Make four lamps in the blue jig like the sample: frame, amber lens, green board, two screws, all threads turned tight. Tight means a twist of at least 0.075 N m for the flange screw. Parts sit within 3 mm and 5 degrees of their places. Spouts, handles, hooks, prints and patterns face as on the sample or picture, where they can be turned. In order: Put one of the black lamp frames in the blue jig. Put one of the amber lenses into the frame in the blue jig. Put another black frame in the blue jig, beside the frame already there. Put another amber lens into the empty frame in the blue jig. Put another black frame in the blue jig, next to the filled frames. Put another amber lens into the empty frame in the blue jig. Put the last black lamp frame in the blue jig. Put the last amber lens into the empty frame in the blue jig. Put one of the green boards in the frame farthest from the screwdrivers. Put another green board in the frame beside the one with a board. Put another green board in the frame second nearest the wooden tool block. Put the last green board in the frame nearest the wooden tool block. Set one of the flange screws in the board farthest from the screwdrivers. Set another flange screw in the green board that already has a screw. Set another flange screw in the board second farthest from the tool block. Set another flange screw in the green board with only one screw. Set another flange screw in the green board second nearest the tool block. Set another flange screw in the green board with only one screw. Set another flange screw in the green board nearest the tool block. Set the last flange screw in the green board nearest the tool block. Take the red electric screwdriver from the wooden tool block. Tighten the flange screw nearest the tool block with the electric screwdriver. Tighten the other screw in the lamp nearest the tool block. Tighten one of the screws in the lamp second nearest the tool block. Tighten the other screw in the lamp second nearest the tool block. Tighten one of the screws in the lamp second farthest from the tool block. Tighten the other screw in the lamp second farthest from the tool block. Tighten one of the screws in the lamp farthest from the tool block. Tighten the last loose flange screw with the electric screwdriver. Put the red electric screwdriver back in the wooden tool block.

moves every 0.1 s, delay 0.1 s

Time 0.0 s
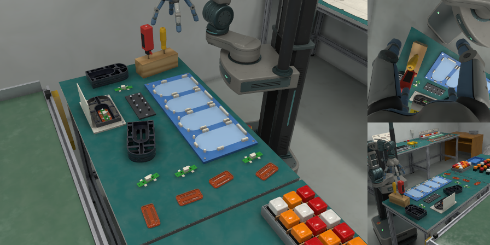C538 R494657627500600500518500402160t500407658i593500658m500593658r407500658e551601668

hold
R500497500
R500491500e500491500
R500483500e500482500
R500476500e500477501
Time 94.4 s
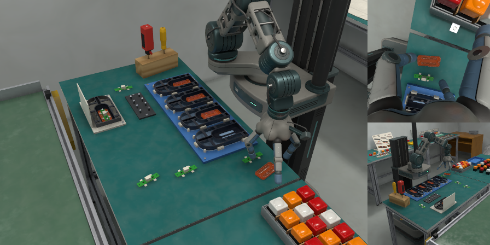C538 R568699459500600500400500495084t500448658i624500638m500552658r376500638e552596519

R499499501500465500500
R500500501500466500500e500501501
R500500501500469500500
R499501501500476500500
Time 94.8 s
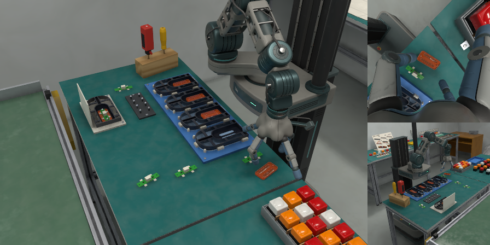C538 R568698460500600500415500447085t500448658i624500638m500552658r376500638e551595519

R500503500500484500500
R500505500500491500500
R500505500
R500504500
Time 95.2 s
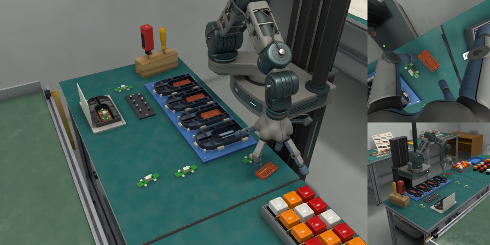C538 R568700460500600500429500430085t500448658i624500638m500552658r376500638e551595518

R500501500500500500500
hold
hold
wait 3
R500502500
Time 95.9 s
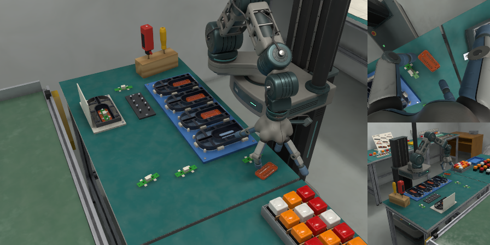C538 R568700460500600500429500430085t500448658i624500638m500552658r376500638e551596518

R500504500
R500509500
R500514499500501500500
R499519500
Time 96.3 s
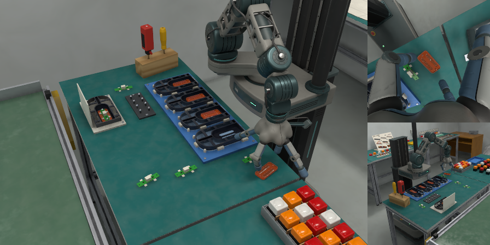C538 R568703460500600500429500430085t500448658i624500638m500552658r376500638e551596517

R499521500
R500520500
R500517500t500505500m500495500
R500511500
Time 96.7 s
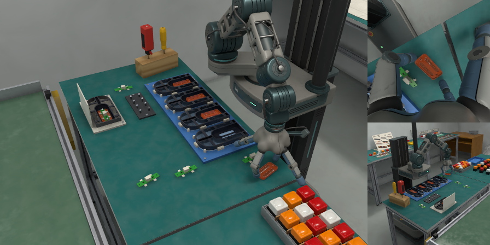C538 R568712460500600500428500430084t500448658i624500638m500552658r376500638e552600513

R500505501t500505500m500495500
R500502500t500502499
Rt500504499i497500503m500494499r502500501
Ri493500506r504500503
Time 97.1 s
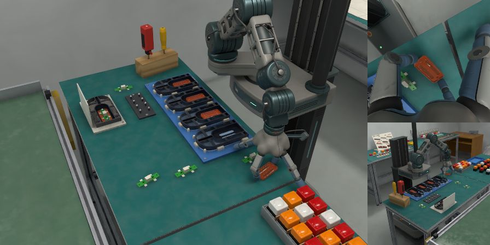C538 R568714460500600500428500430076t500453657i624500638m500548658r376500638e553601512

Rr505500505
Rr506500505
Ri495500504r506500505
Ri495500504
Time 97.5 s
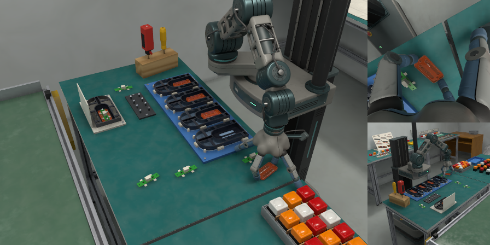C538 R568714460500600500428500430075t500454657i617500644m500547658r382500643e553601512

Rr505500503
hold
R500498501
R500493501
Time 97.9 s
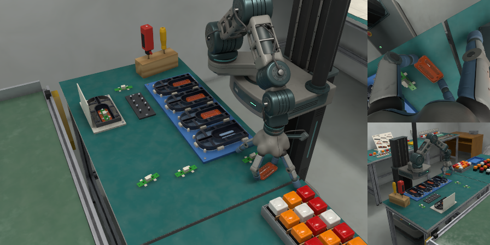C538 R568714460500600500428500430074t500454657i613500647m500547658r388500647e553601512

R500482500
R500473500
R499470501
R498472503500501500500
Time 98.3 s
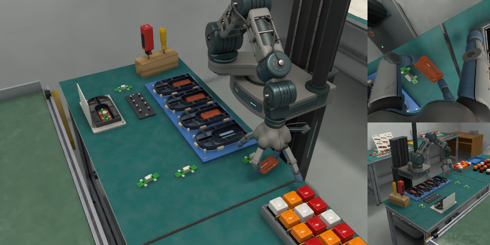C538 R568705460500600500428500430074t500454657i613500647m500547658r388500647e552598515

R494481510500503500500
R489491518501504500500e495495520
R482497527501506500500e493493526
R477499535500508500500
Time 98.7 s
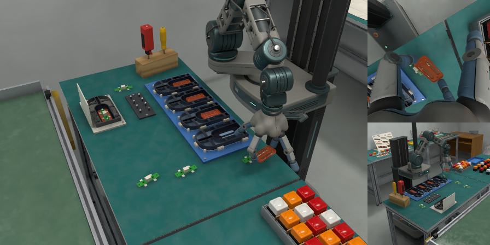C538 R564699465500600500425500434074t500454657i613500647m500547658r388500647e550594522

R474500540500509500500
R472500543500509500500
R472500544501510500500
R472500543503510499500
